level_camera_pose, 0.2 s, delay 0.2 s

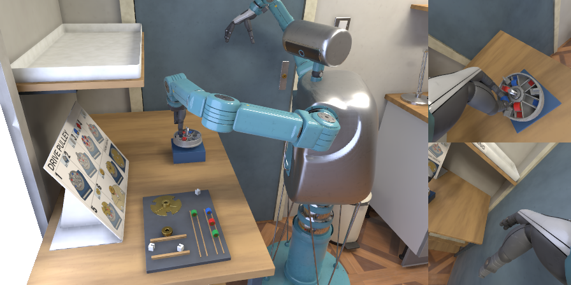R 124 311 1527, 0 100 0, -98 0 21, 96, tips 15 -12 123, 21 106 124, 4 106 125. L -119 580 1141, 4 98 -17, 20 -18 -96, 2, tips 15 -34 124, 16 -58 125, 6 -45 63. Base. Camera 694, 1 48 88, 100 -2 0
R531578632500600500402500521096t500500500i500500500m500500500 L470645535504598483520482404002t500500500i500500500m500500500 B500500500

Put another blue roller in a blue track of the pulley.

L470647536503598482520481404000t501487496i502512496
